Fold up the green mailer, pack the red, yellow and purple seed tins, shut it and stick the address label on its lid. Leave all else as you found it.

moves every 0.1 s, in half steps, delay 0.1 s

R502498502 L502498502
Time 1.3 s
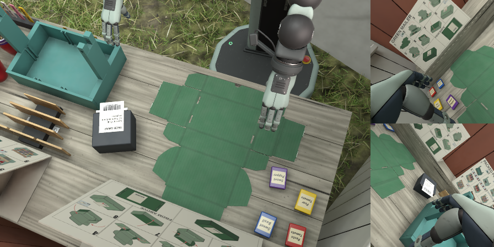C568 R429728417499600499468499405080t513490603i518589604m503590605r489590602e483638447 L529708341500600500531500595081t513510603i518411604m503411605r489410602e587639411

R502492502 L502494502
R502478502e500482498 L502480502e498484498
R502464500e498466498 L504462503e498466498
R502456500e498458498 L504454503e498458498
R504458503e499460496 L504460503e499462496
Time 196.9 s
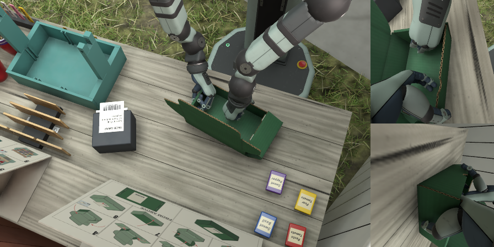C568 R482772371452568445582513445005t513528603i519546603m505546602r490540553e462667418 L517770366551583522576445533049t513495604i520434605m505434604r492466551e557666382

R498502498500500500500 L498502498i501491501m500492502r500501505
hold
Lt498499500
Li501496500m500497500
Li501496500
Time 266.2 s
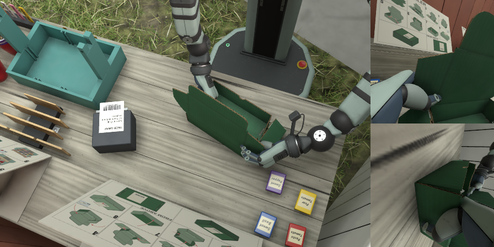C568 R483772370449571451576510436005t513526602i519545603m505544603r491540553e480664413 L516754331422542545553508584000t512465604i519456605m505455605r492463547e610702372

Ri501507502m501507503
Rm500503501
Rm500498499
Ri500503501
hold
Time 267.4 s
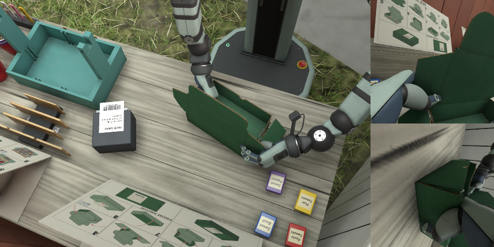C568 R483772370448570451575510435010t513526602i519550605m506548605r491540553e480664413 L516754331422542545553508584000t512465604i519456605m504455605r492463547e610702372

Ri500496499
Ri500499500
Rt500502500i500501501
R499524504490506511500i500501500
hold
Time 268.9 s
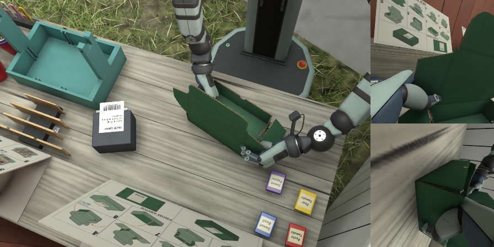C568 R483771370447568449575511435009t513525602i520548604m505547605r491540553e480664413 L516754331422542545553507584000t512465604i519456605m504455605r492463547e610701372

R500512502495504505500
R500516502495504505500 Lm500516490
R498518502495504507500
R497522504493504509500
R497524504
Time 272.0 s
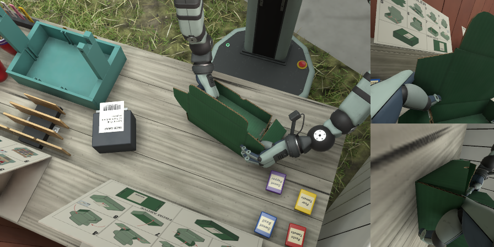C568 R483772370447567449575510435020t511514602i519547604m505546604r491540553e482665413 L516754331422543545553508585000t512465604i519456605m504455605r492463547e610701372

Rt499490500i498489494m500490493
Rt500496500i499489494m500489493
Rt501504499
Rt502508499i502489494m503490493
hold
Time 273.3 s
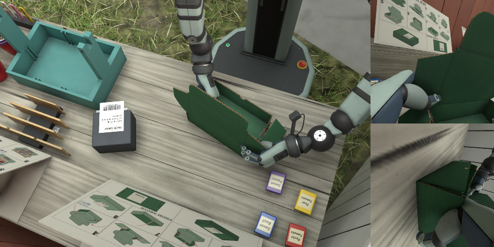C568 R483772370446567448576511436022t511508603i514543602m502543602r491539552e482664413 L516754331422542545553508584000t512465604i519456605m504455605r492463547e610701372

Ri499508501m499507502
Ri500502500m500501500
Ri500499500m500497499
hold
hold
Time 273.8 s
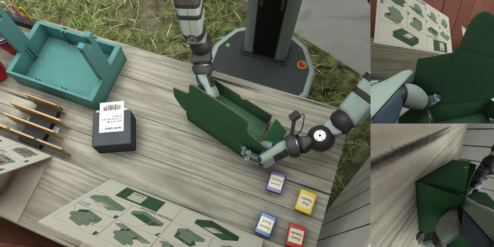C568 R483772370446567448575510435032t511508603i513553604m500553605r491540552e482665413 L516754331422543545553508584000t512465604i519456605m504455605r492463547e610701372

hold
R495524503496504514500
R495524503499504518500
R495524503501506520500
R495524503501506520500
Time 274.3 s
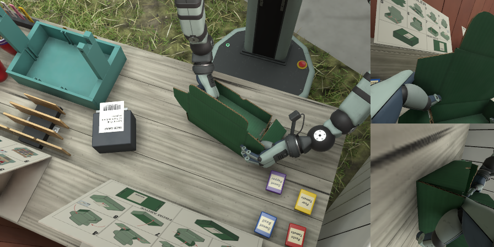C568 R483772370445566449575512435030t511508603i513551604m500550605r491540552e482664413 L516754331422543545553508584000t512465604i519456605m504455605r492463547e610701372

R495524503501506520500
R495524503501506520500e500534488
hold
Ri500498499m501499499
Ri501496499m501499498
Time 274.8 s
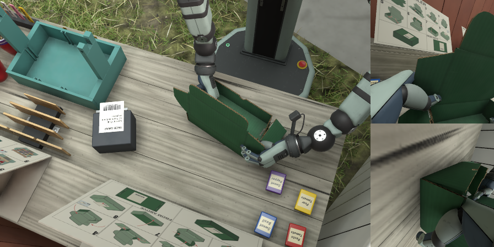C568 R482772370438563453573525437030t511508603i513553604m500551605r491540552e480663413 L516754331422543545553508584000t512465604i519456605m504455605r492463547e610701372

Ri501495499m501498498
Ri501494499m501497498
R498520502497506508500i501493498
R500514500499506506500i501492498
R500510500499506504500
R500504500499506506500
R498500498501506504500
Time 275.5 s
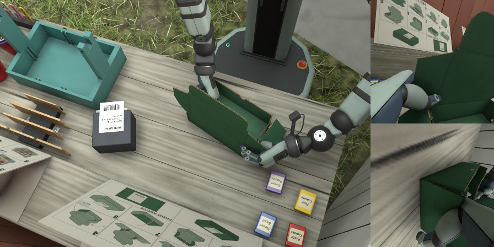C568 R482772371439565454574525437028t511508603i513550604m501549603r491539552e479663414 L516754331422543545553507584000t512465604i519456605m504455605r492463547e610701372

R498496498504506503500
Ri500502499m499502502
R498498498i500503499m498502503
Ri500504499
Ri500502500m499501501
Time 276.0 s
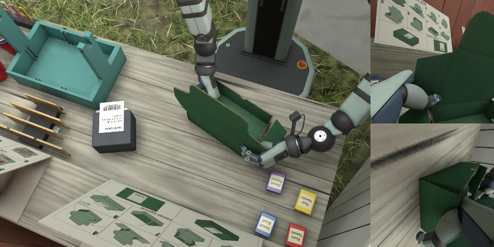C568 R483771371438565456573526437030t511508603i513552604m500550605r491540552e479662414 L516754331422542545553507584000t512465604i519456605m504455605r492463547e611701372

Ri503506502m502507500
Ri503508502m502507499
Rm502507499
Ri502503501m503505500
hold
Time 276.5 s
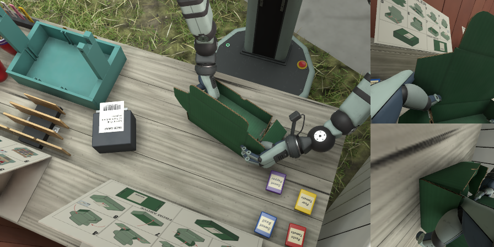C568 R482771371438565456573527437037t511508603i516559605m501557605r491540552e480662414 L516754331422542545553507584000t512465604i519456605m504455605r492463547e611701372

hold
Ri502500500m500501500
hold
hold
Ri499500500
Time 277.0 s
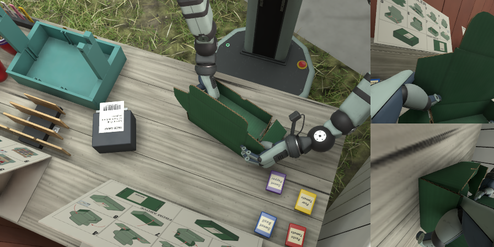C568 R482771371438565456573527437039t511509603i518561606m503561606r491540552e480662414 L516754331422542545553507584000t512465604i519456605m504455605r492463547e610701372

Ri499500500
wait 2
R501496496502502498500
R501494496505502497500
R501492496507504497500
R500492498507502497500
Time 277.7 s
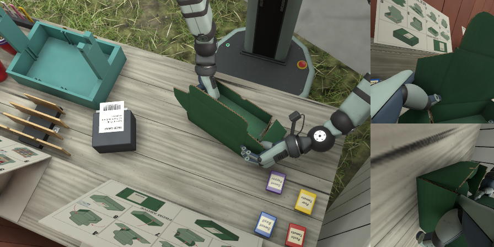C568 R483770370438566457573527437040t511509603i518561606m503561606r491539552e479661415 L516754331422542545553507584000t512465604i519456605m504455605r492463547e610701372

Ri500499499
hold
hold
Ri500498499
hold
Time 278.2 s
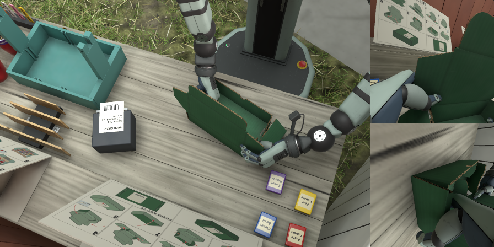C568 R483769370439568459573528437040t511509603i518561605m503561606r491539552e479659415 L516754331422542546553507584000t512465604i519456605m504455605r492463547e610701372

Ri501498500
R499500504i501499501
R497500506i501497501
Ri500497501
Ri499498501
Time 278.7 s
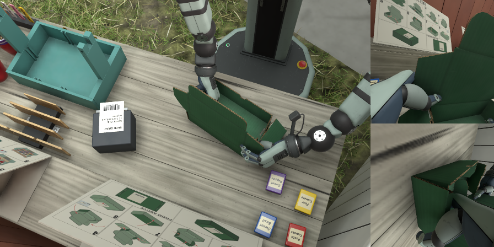C568 R483770370439568459573528437039t511509603i518561605m503561606r491539552e479659415 L516754331422542546553507584000t512465604i519456605m504455605r492463547e610701372

Ri498499500
Ri498501499
Ri499503499
R497504504496500501500i500505499
R497506504493500503500i501504499
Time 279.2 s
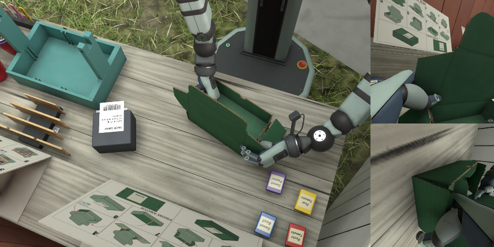C568 R483770370439568460573528437040t511509603i516561605m503561606r491539552e479659415 L516754331422542546553507584000t512465604i519456605m504455605r492463547e610701372

R497508504493500503500i503502499
R499506504495500503500i503498500
R499506504i503493500
Ri501494501
Ri500494501 Lt502474486m499516490
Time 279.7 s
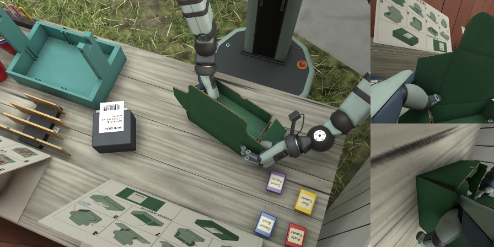C568 R482770370438565457572527436041t511509603i519564605m503561606r491539552e480661414 L516754331422542546553507584000t512465604i519456605m504455605r492463547e610701372

Ri497494501
hold
hold
L499506506
Rt502511502i500493499m500492500
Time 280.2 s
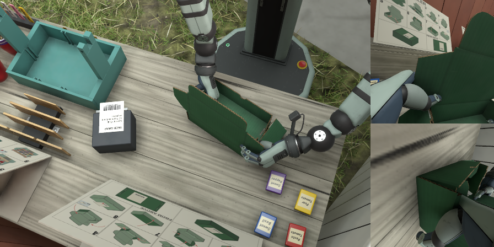C568 R482771371438566457572527437038t511509603i517558606m503561606r491539552e479661414 L516754331422542546553507584000t512465604i519456605m506455605r492463547e610701372

Rt502516501i501494500m500494501
Rm500494501
Rt502509500m500493500r500499500
Rt502503500i500496499m500492499
Rm500492499
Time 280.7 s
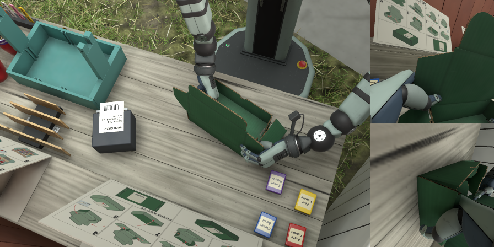C568 R482771371438566457573527437019t512521604i518553607m503554607r491539552e479661415 L516754331422542546553507584000t512465604i519456605m506456605r492463547e610701372

Rm500494499
hold
hold
hold
R500508502495504503500
R500514502493504507500i500496500
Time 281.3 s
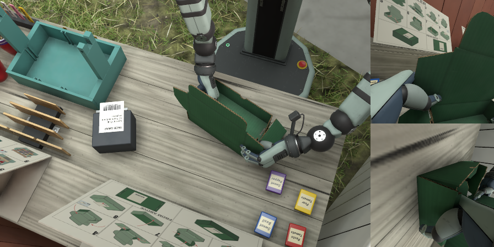C568 R482771371439566456573527437016t513521604i518552606m503548607r491539552e479661415 L516754331422542546553507584000t512465604i519456605m506456605r492463547e610701372

R500518502493504507500
R499524504493504507500i500496499
hold
hold
hold
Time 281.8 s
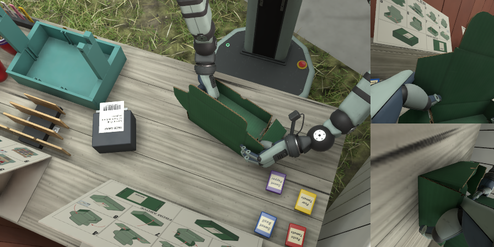C568 R482771370439564454574525437016t512520604i519550606m503548606r490539552e480662414 L516754331422543546553507584000t512465604i519456605m506455605r492463547e610701372

Rt499494500i500500501m500500501
Rt498485500i500500501m500501500
Rt498484500i500499500m500500499
Rt499487499i500499499m500499499
hold
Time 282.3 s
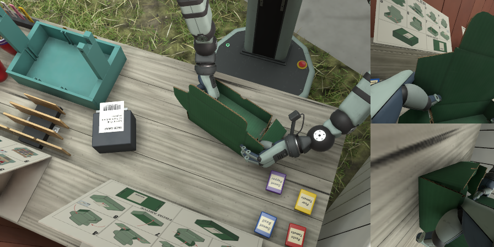C568 R483771371438564454573525437032t509505604i519551607m503549606r491539552e480662414 L516754331422543546553507584000t512465604i519456605m506455605r492463547e610701372

Rt501498499
Rt502501500
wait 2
R496522501
R496526501
R496528501495506509500
R495530503
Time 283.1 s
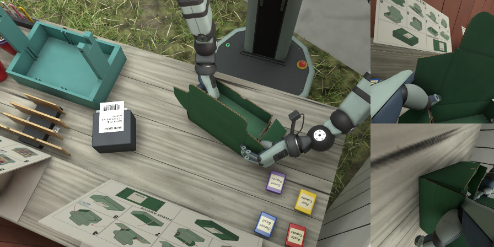C568 R482771371438564454573525437034t509503603i519551606m503548606r490539552e480663414 L516754331422543545553507584000t512465604i519456605m506455605r492463547e610701372

R496532501493504509500
R496534501
hold
R500502498500500500500 L498502498500500500500t503474486m498517489
hold
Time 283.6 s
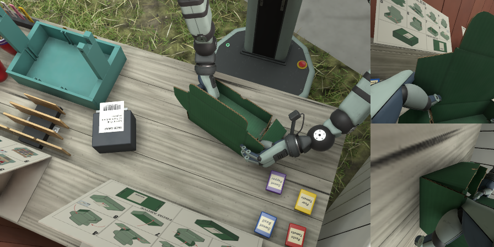C568 R483771371439564453574525437034t509503603i519551606m503548606r490539552e481663413 L516754331422543545553507584000t512465604i519456605m506455605r492463547e610701372

hold
Rt499500500
R498502502t500501500
L501502506
L501504506
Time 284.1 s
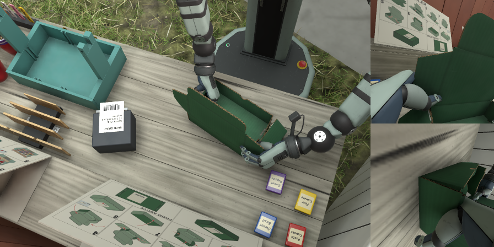C568 R483771370440565453575524438034t510503603i519551606m503548606r491539552e480662414 L516754330422543545553508585000t512465604i519456605m505456604r492463547e610701372

R498502502 L503504508i496516492m499516491
R498500502 L503506510
L503508510
R498500502 Li495514493m499516490
L501508508
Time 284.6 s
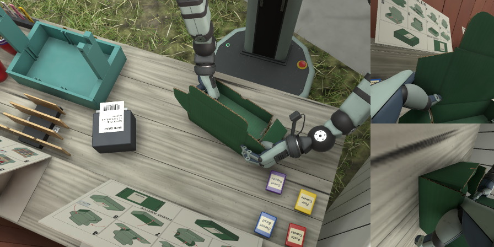C568 R483771370440565453575525438034t510503603i519551606m503548606r491539552e481662414 L516754331421542545553508585000t513465604i522456605m505456605r492463547e611701372

hold
Li495515492
Rt500501501r500498503
Rt502513502r500500506
Rt502513501
Rm500498499r499501506
Rt501505500i500496499m500496498r499501506
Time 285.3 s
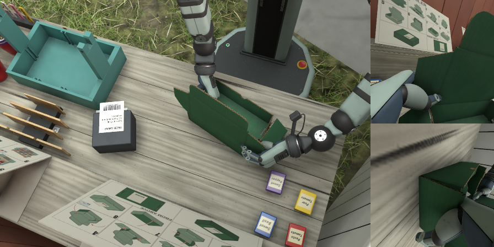C568 R483771370440564453574525438027t511511605i519552607m503549607r491538557e481662414 L516754331421542545553508585000t513465604i521456605m505456605r492463547e611701372

Ri500495499m500495498r499502506
Rr500502506
Rt500501500r500503506
R498500500t499501500r500503506
Rr500504506
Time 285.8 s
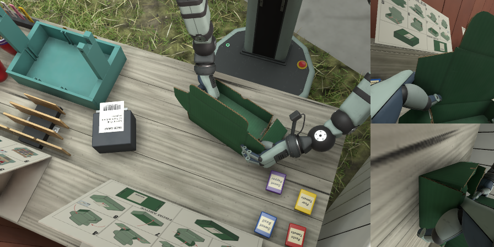C568 R483771370440564453575524438022t511514605i519551607m502548606r490540566e481662414 L516754331421542545553508585000t513465604i521456605m505456605r492463547e611701372

hold
hold
R498500500502502502500t503508499i500494498m503497498r501494494
R498498500502502500500t503516498i500490497m503494497r502490484
R498498500502502498500t504522495i499487495m502491495
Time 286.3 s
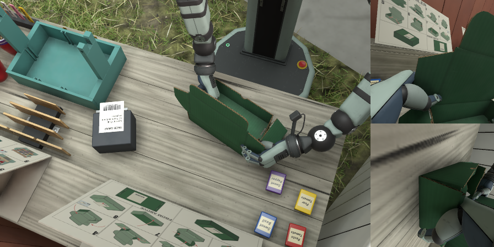C568 R483771370440565453575524438021t510515604i519550606m503548606r490543570e481662414 L516754331421542545553508585000t513465604i521456605m505456605r492463547e611701372

R496498499504504499500t502518495i498486494m500489494
Rt500510497i497486494m499489494r500498495
Rr500498496
Rr500499496
hold
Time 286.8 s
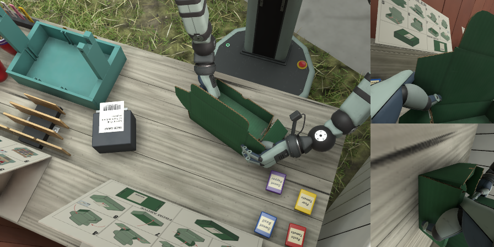C568 R483771370442566453576523439005t513528602i521548606m505545605r491537556e480661414 L517754331421542545553508585000t513465604i521456605m505455605r492463547e611701372

hold
Rr500500498 Lt504474486i494516492
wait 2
R492500499500504498500r500500498
R492500501499504494500
R492500503497504492500
R492500503495504491500
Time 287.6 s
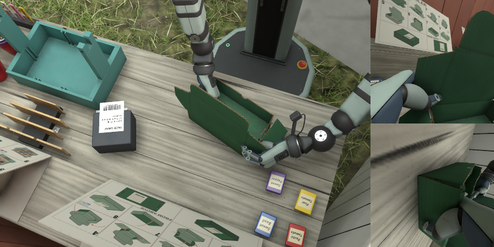C568 R483771370444567452577520439005t513528602i521547605m505545604r491538553e478662415 L516754331421542545553508585000t514465604i522456605m505456605r492463547e611701372

R493500503495504491500
R493500503495504491500i497490496r500500498
R493498505496502489500
R491498505494502489500
hold
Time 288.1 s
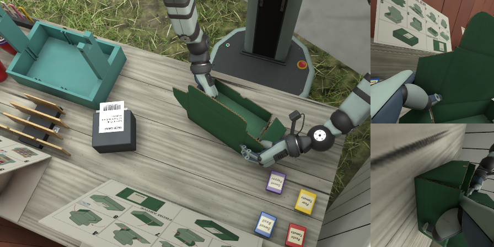C568 R483771370449569449577510437005t512526603i520544605m505543604r491539553e473664415 L516754331421542545553508584000t514466604i522456605m505456605r492463547e611701372

Rt501511497i498493497m500494496
hold
hold
R498496502505502495500m499493496
R498496502509502491500
R496496499509502491500 Lt501473485i494517491
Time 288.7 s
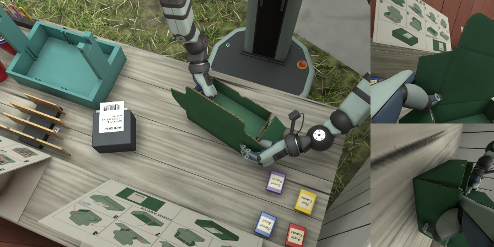C568 R482771370451570449577508437005t511526603i519543604m506543604r491540553e472664415 L516755332422542546553508584000t514466604i522456605m505456605r492463547e611701372

R496496499509502491500
R498498500507502493500
hold
Lt502474486i496519490
hold
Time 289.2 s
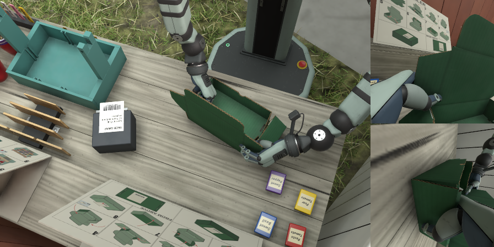C568 R483771370455576454578508438005t511525603i519543604m506542603r491540552e471662416 L516754332421542545553508584000t514465604i519455605m505456605r492463547e611701372

Rt503511497i500504500m501505501r500499499
Rt502509498
R498498502
Ri500506501m501505501
Ri500504501m501503501
Ri501502501m500501501
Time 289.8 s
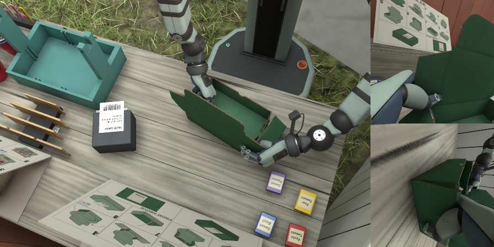C568 R482771370455577454578508438009t510526603i519548605m507548604r491540552e471662416 L516754331421542545553508584000t514465604i519456605m505456605r492463547e611701372

Rm500499500
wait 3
Rt502501502
Rt503504501 Lt501474486
Rt504504501
Rt504505501
Rt504506500
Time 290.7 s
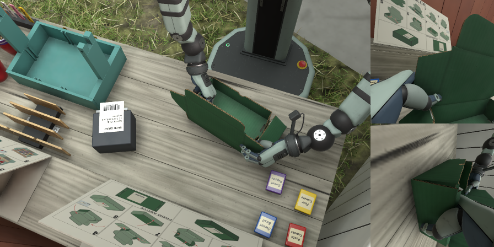C568 R483771370456577454578508438012t512525605i520550606m507549605r491541552e471662417 L516754331421542545553508584000t513465604i519456605m505456605r492463547e611701372

hold
hold
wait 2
R496504499500504498500
R496506499499504496500
R496506501497504493500
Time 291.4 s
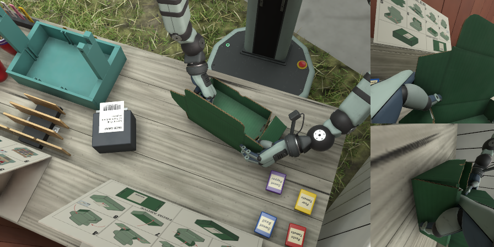C568 R483771370456577453579507438011t514525606i520550606m507549605r491541552e470662416 L516754331421542545553508584000t513465604i519456605m505456605r492463547e611701372

R496506501
Lt500474486i496518490m499515491
hold
hold
R496508501
R496510501
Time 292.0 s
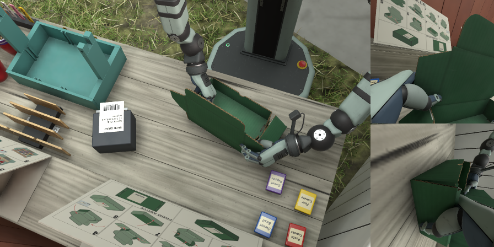C568 R483771370458577452579505438012t514524606i520550606m507549605r491541552e469664416 L516754332421542545553508584000t513466604i520456605m505456605r492463547e611701372

R494510501
R494510499
hold
hold
R494506501498504500500t501501498
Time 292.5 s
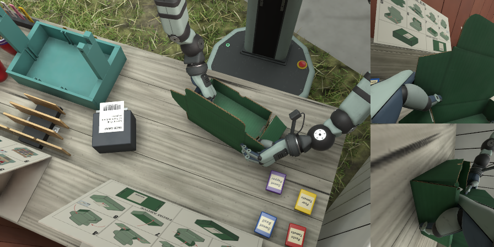C568 R483772370458577452579505438012t513524606i519549605m507549605r490541552e469665416 L516754332421542545553508584000t513466604i520456605m505457604r492463547e611701372

R494506501493504503500t501499498i499500500r500499499
R496506501491504505500t501497498 L502508500
R495506503491502505500t501500497
R495506505495502503500t500502498
Rt500505499
